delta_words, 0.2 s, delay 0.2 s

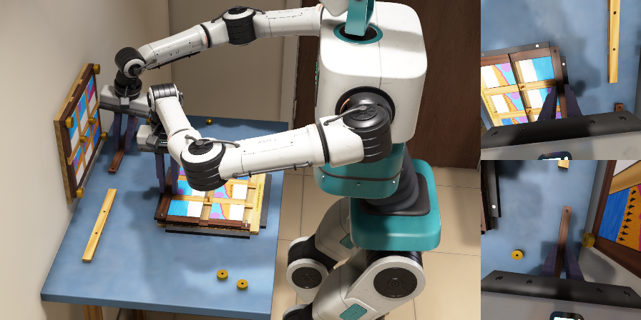R -298 1186 1625, -16 99 2, -98 -16 13, 19. L -158 1167 1428, 0 100 0, -99 0 10, 19. Base. Camera 1207, 1 60 80, 100 -1 0

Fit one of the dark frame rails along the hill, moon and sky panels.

R left 1 down 1 tipaway 0 close 10 L left 2 up 3 near 2 tipaway 0 close 10 B500500500
